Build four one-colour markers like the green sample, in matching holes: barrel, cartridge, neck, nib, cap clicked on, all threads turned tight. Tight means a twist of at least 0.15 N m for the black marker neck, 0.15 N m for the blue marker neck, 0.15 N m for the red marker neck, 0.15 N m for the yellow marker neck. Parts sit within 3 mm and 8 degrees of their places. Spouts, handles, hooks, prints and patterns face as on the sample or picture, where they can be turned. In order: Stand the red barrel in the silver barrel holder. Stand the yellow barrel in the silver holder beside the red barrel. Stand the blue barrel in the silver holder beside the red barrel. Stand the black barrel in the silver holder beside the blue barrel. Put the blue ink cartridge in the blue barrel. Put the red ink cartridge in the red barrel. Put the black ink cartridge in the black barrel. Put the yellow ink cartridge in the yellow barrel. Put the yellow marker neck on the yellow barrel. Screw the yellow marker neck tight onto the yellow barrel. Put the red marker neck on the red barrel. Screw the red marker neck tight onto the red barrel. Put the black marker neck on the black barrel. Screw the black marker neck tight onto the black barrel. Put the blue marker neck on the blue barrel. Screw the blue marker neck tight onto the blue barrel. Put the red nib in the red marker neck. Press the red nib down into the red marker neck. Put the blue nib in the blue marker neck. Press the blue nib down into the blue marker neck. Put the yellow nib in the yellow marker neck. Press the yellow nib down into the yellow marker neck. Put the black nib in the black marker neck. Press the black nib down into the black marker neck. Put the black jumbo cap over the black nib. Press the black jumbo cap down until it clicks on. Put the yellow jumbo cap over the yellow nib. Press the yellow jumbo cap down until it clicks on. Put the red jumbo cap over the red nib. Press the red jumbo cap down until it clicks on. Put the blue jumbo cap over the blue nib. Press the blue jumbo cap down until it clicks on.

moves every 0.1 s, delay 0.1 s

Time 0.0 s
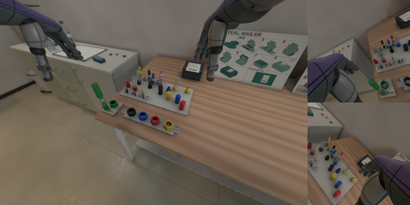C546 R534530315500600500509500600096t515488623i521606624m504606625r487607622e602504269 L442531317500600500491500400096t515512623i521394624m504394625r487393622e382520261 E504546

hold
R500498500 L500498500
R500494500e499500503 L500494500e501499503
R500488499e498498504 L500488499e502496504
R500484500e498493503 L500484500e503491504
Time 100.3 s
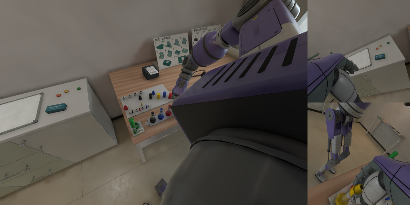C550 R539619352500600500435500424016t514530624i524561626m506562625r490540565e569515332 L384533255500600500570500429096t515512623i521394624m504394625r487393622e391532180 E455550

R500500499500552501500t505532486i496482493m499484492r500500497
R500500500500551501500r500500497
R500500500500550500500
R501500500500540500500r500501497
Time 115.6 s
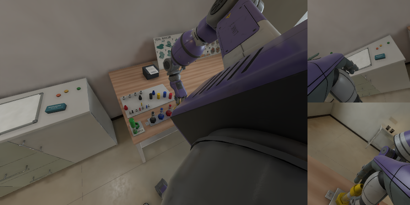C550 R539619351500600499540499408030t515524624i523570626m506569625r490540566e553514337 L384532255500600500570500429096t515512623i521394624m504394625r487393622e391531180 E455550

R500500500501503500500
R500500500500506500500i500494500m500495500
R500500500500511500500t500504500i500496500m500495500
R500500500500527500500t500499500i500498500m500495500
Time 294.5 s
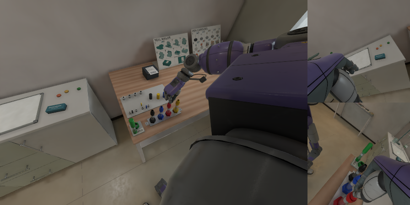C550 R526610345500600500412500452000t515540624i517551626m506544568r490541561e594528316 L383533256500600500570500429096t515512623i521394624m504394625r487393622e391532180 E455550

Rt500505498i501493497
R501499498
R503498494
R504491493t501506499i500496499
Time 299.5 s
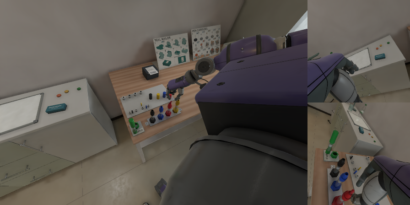C550 R528604344501600500402501520009t515530624i515564625m506544574r490540566e602517304 L383534256500600500570500429096t515512623i521394624m504394625r487393622e391532180 E455550

R500500498500482500500t499503500i500496500
R500500498500482500500t500503500i501496500
R500500499500482500500t500503500i500496500
R500500499500482500500t500503500i500496500
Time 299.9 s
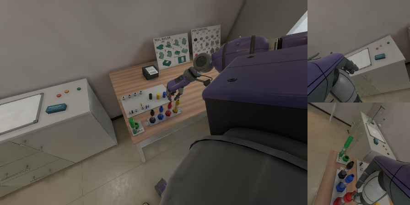C550 R528604343500600500400500491003t515534624i516560626m506544574r490540566e601521307 L383534256500600500570500429096t515512623i521394624m504394625r487393622e391532180 E455550

R500500498500482500500t500504500i500496500
R500500498500482500500i501495500
R500500499500482500500t500504500i501495500
R500500499500483500500t500504500
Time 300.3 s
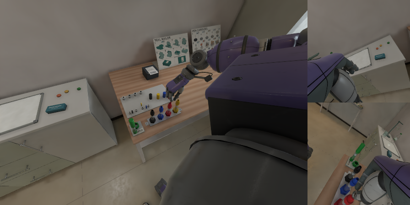C550 R528604343500600500407500464000t515538624i516555626m506544574r490540566e598524310 L383534256500600500570500429096t515512623i521394624m504394625r487393622e391532180 E455550

R500500498499484500500t500504500i500497499
R501500499500490499500t500501500i500496499
R501500500500497499500t501506498i501492497m500500499r500500498
Rt500504498i501493498m500500497r500500497
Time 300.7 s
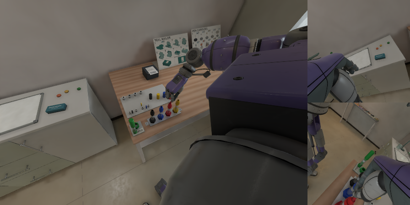C550 R528604342500600500417500444000t515540625i516552626m506544574r490540566e596526314 L383534256500600500570500429096t515512623i521394624m504394625r487393622e391532180 E455550

Rr500500497
R499502500500500500500m500500497r500500497
R499509499m500500497r500501498
R500516499t501505499r500501498
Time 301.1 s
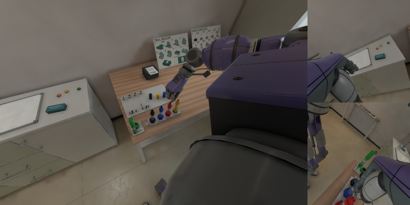C550 R528604342500600500417500444000t515540624i517551625m506544571r490540563e595526314 L383534256500600500570500429096t515512623i521394624m504394625r487393622e391532180 E455550

R500515500i501496499m500500498
R500511501t501505499
R498505503i501497499
R496501505
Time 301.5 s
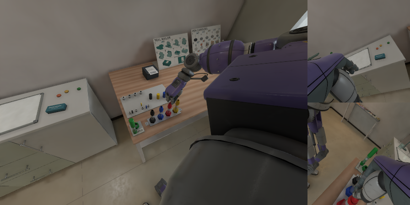C550 R528610342500600500417500444000t515539625i517550625m506544568r490541561e594528316 L383534256500600500570500429096t515512623i521394624m504394625r487393622e391532180 E455550

R496500506
R497500505t500503499i500499500m500500501r500500501
R497500504m500500502r500500502
Rt500506498i500497499m500500503
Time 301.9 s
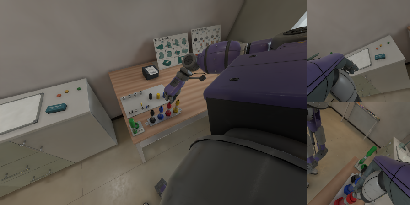C550 R526610344500600500417500444000t515539625i518549625m506544568r490541561e593529317 L383534256500600500570500429096t515512623i521394624m504394625r487393622e391532180 E455550

Rt501508497i501493497m500500499r500500499
R500499500t501506499i501494498m500500497r500500497
R502498497t501505499m500500497r500500498
R504495494t501506499m500500499
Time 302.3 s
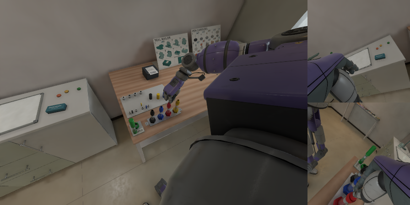C550 R526610345500600500417500444000t515540624i517550625m506544569r490541561e592529318 L383534256500600500570500429096t515512623i521394624m504394625r487393622e391532180 E455550

R504487495i500495498
R502481498t501506498m500500501
R501486499t501507498i500494498
Rt501508498i501493498m500500499r500500499
